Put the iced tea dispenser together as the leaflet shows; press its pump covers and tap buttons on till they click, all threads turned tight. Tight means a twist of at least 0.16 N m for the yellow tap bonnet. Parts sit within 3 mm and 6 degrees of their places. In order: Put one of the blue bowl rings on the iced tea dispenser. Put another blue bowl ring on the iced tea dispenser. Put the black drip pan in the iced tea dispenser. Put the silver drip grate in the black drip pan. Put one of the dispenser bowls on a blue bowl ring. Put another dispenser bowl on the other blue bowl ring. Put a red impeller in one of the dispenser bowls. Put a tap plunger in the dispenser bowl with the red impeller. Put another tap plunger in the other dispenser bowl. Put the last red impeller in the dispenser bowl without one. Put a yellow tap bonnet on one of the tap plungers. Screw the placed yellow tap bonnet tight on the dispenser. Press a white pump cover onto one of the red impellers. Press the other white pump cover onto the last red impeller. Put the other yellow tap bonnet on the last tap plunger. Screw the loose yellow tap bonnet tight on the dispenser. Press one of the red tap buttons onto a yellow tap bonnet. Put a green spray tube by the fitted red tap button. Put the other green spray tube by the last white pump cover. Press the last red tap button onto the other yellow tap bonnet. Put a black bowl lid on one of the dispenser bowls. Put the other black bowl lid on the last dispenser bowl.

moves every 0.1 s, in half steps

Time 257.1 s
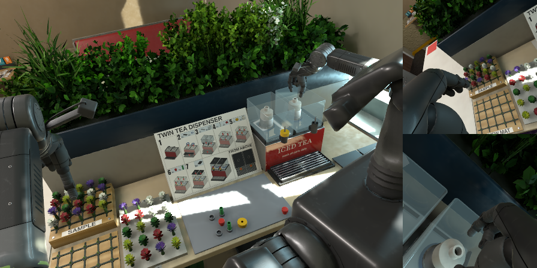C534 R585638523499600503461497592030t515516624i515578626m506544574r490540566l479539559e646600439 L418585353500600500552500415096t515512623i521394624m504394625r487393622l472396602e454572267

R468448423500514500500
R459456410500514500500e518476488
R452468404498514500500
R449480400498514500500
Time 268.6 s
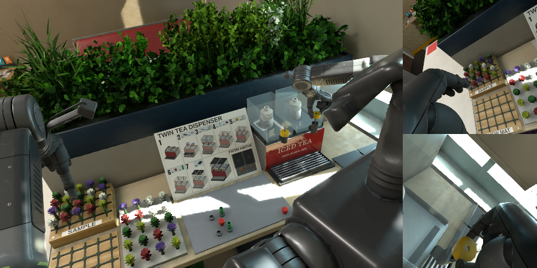C534 R598650491501600500591499542017t515524624i516568625m507545563r490542556l478542551e640586439 L418585352500600500552500415096t515512623i521394624m504394625r487393622l472396602e454572267

R500510500
R500510500
R500508500
R502508500
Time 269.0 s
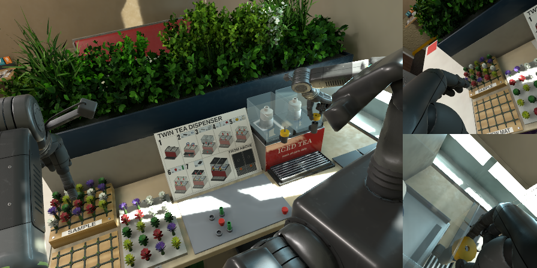C534 R598652491501600501591499542017t515524624i516568625m507545563r490542556l478542551e640587439 L418585352500600500552500415096t515512623i521394624m504394625r487393622l472396602e454572267

R502506500
R502508500
R502508500
R502510500
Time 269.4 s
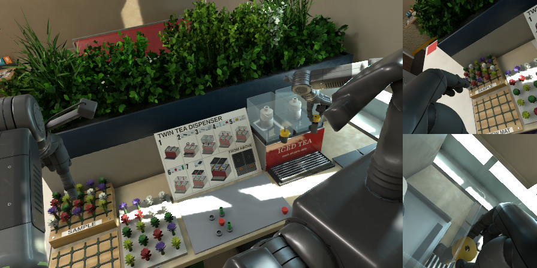C534 R598654491501600501591499542017t515524624i516568625m507545563r490542556l478542551e640588439 L418585352500600500552500415096t515512623i521394624m504394625r487393622l472396602e454572267

R502510500
R500510500
R500510500
R500510500
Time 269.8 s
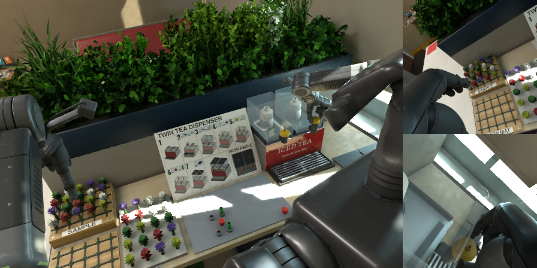C534 R598656491501600500591499542017t515524624i516568625m507545563r490542556l478542551e639589440 L418585352500600500552500415096t515512623i521394624m504394625r487393622l472396602e454572267

R502510500
R502510500
R502512500
hold
